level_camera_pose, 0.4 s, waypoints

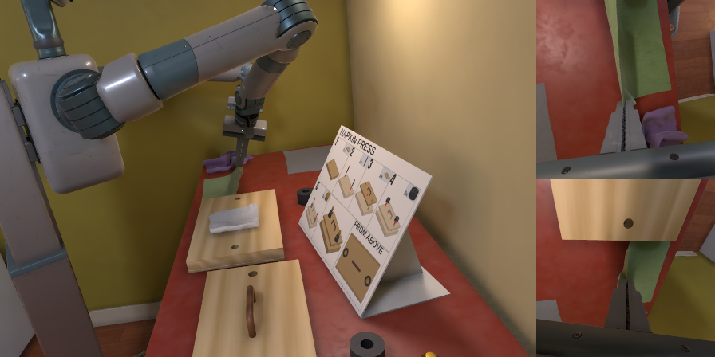R -153 432 1287, -28 87 40, -96 -29 -4, 2. L -160 435 1526, -24 96 -15, -97 -25 -4, 2. Base. Camera 565, -5 36 93, 99 14 0
R462608572472587540404471496002 L460609631476596485403475496002 B500500500

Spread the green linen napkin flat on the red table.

R471619572467586539406465497000 L469620632471595485404471497000
